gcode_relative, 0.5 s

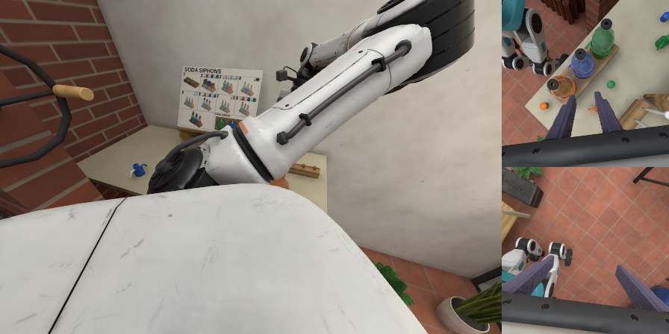R 264 -352 298, 0 0 -100, 0 -100 0, 128. L 277 552 235, -32 -12 -94, -33 95 -1, 38. Base. Head 79 38. Camera 87 85 532, 15 77 -62, 98 -19 0

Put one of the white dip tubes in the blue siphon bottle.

T2 G91 G1 X30.5 Y124.5 Z-2.2 A4.8 B-13.4 C-7.9 S38.3
